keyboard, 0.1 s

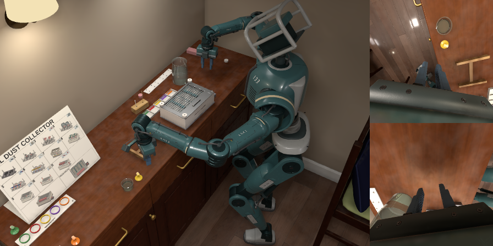R 79 1272 1767, -2 100 -4, 94 0 -35, 37. L -199 1205 1029, 0 100 0, -44 0 90, 20. Base. Camera 1359, -2 70 72, 100 4 0

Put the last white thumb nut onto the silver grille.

R> d14 f5 w18
